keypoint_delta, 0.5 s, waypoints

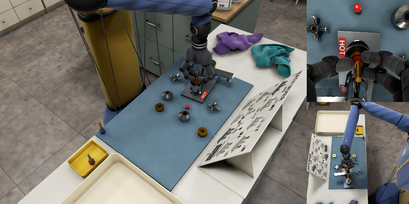R 135 787 829, 0 100 0, -84 0 54, 9, tips 0 -18 158, 15 15 160, -15 11 160. Camera 885, -5 74 67, 100 7 0

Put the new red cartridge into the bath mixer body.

R500500500504500498496500503t500498500i500502500m500502500
